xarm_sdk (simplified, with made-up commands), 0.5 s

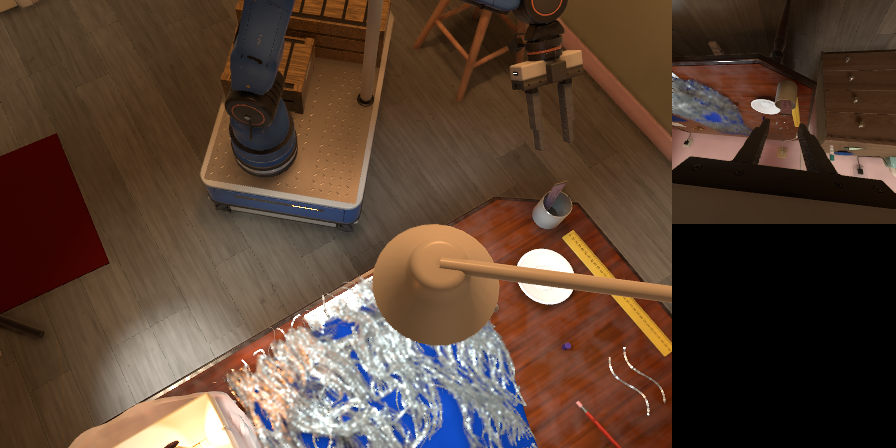R 487 644 176, 67 36 -65, -47 88 0, 53. Camera 1161 296 1178, -38 -5 -92, -17 98 1
arm.set_servo_cartesian([487.0, 644.0, 176.0, -179.8, 49.8, -151.6])
arm.set_gripper_position(349)

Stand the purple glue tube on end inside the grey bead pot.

arm.set_servo_cartesian([483.9, 641.9, 181.2, -179.7, 49.7, -151.6])
